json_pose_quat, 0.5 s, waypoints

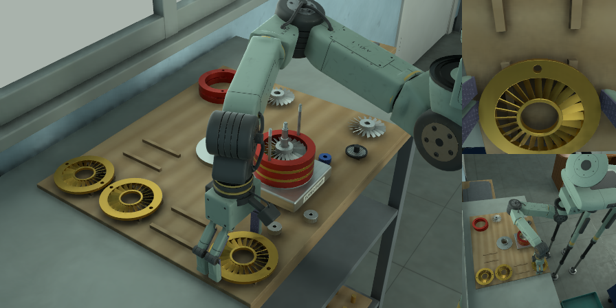R 474 299 18, 0 0 -100, -4 -100 0, 117. Base. Camera 23 911 780, 48 -65 -59, -81 -59 -1
{"arm": {"position": [0.474, 0.299, 0.018], "rotation": [0.001, -1.000, 0.019, 0.000], "gripper": 0.117}, "base": [0.000, 0.000, 0.000]}

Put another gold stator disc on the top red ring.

{"arm": {"position": [0.486, 0.230, 0.123], "rotation": [-0.001, -0.954, 0.299, 0.002], "gripper": 0.105}}
